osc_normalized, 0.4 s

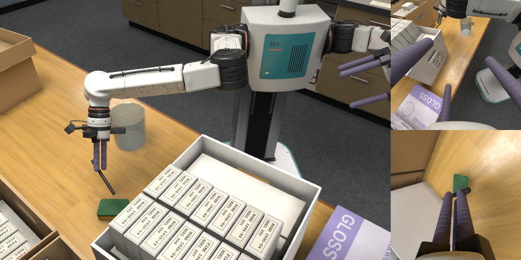R 531 -691 158, 52 -10 -85, -63 -71 -31, 12. L 535 22 427, -21 -85 -48, -98 19 9, 116. Camera 1258 -449 919, -75 6 -66, 9 100 0

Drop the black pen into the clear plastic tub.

[-0.509, 0.086, 0.313, -0.267, 0.195, 0.164, 1.00, 0.000, 0.003, 0.000, 0.000, 0.000, 0.000, -1.00]
